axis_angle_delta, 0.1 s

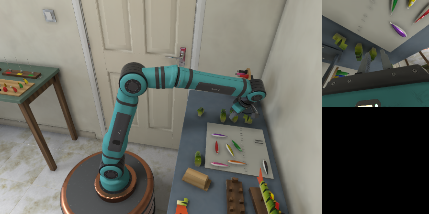R 699 245 115, -22 28 -94, -65 -75 -7, 29. Base. Camera 518 -733 875, -18 77 -61, 97 22 0

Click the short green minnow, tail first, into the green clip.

position: 2.2 -8.1 -2.4; rotation: 0.33 0.60 -0.73 13.0
base: 0.0 0.0 0.0
